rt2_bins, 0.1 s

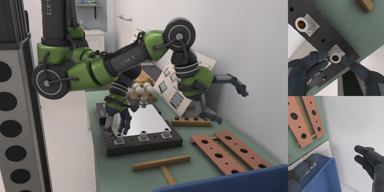R 475 -372 252, 81 -18 -55, 55 -5 83, 78, tips 0 -49 146, 12 47 147, -12 47 147. L 217 -138 68, 4 0 -100, -75 -66 -3, 33, tips 0 25 145, 12 -24 147, -12 -24 146. Base. Camera 90 -871 505, 27 89 -37, 96 -28 3

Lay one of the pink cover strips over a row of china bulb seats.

0 131 133 120 142 123 101 96 128 128 128 128 128 128 128 128 128 126 132 132 128 128 128 190 128 128 128 128 128 128 128 128 128 128 128 128
